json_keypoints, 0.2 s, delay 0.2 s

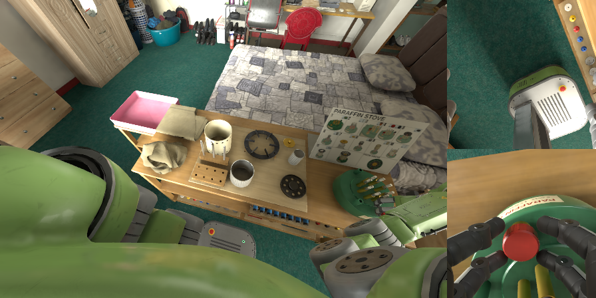R 385 -619 105, 0 0 -100, 11 99 0, 28, tips 18 -22 147, 18 22 146, -18 22 146, -18 -22 147. L 83 527 59, 0 0 -100, 87 -50 0, 126, tips 18 74 147, 18 -74 147, -18 -74 147, -18 74 147. Base. Camera 98 17 787, 51 14 -85, 26 -97 0
{"right": {"points": [384.1, -619.6, 224.8, 381.8, -643.3, 104.8, 387.3, -595.3, 104.9], "thumb": [18.1, -22.3, 146.8], "index": [18.4, 22.0, 146.3], "middle": [-18.4, 22.2, 146.5], "ring": [-18.4, -22.1, 146.9]}, "left": {"points": [82.8, 526.4, 179.4, 146.5, 490.5, 59.4, 19.7, 563.1, 59.4], "thumb": [18.4, 74.0, 146.6], "index": [18.4, -74.1, 146.5], "middle": [-18.4, -74.1, 146.5], "ring": [-18.4, 74.1, 146.5]}, "base": [0.0, 0.0, 0.000]}

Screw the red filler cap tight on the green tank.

{"right": {"points": [384.2, -618.6, 223.7, 403.2, -635.9, 103.9, 366.3, -602.3, 103.5], "thumb": [18.0, -22.9, 146.8], "index": [18.4, 22.3, 146.2], "middle": [-18.4, 23.6, 146.5], "ring": [-18.4, -23.7, 147.1]}, "left": {"points": [83.0, 526.3, 179.5, 146.6, 490.3, 59.6, 19.8, 562.9, 59.5]}, "base": [0.1, 0.1, 0.000]}
